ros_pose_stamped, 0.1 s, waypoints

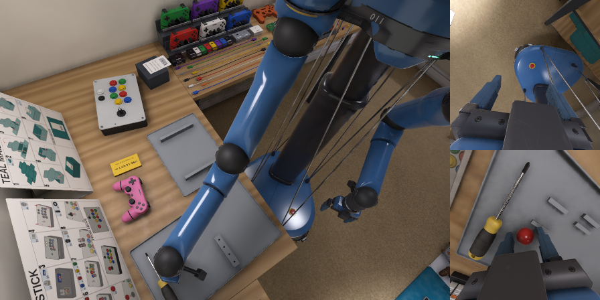R 660 -250 807, 0 0 -100, -94 -33 0, 49. L 180 216 722, 0 0 -100, 0 -100 0, 94. Base. Camera 664 -151 1734, -45 -15 -88, -46 89 8
right_pose: {position: {x: 0.6598, y: -0.2501, z: 0.8073}, orientation: {x: -0.815, y: 0.579, z: -0.001, w: 0.002}}
right_gripper: {position: 0.0487}
left_pose: {position: {x: 0.1798, y: 0.2162, z: 0.7216}, orientation: {x: 1.000, y: 0.000, z: 0.000, w: 0.000}}
left_gripper: {position: 0.0940}
base: {forward: 0.0000, left: 0.0000, turn_left: 0.000}

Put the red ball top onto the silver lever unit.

right_pose: {position: {x: 0.6598, y: -0.2501, z: 0.8053}, orientation: {x: -0.818, y: 0.575, z: -0.003, w: -0.002}}
left_pose: {position: {x: 0.1793, y: 0.2164, z: 0.7217}, orientation: {x: 1.000, y: 0.000, z: 0.000, w: 0.000}}
base: {forward: 0.0001, left: 0.0000, turn_left: 0.000}
